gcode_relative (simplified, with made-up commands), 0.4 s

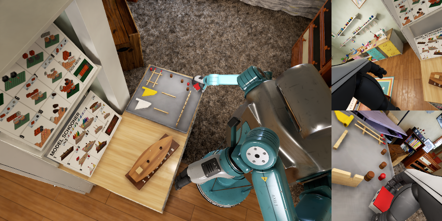R 75 -585 26, 0 -1 -100, 28 -96 1, 60, tips 15 9 125, 21 84 125, 4 84 126. L 448 71 670, 0 0 -100, -100 0 0, 96, tips 15 12 123, 21 -106 124, 4 -106 125. Base. Camera 568 146 1273, -15 -44 -88, -95 33 0

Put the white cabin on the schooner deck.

T1 G91 G1 X0.5 Y0.0 Z-0.4 A0.0 B0.0 C0.0 S50.4
T1 M100 (thumb) -0.2 4.6 0.0
T1 M100 (index) 0.0 -5.1 0.1
T1 M100 (middle) 0.0 -5.4 0.0
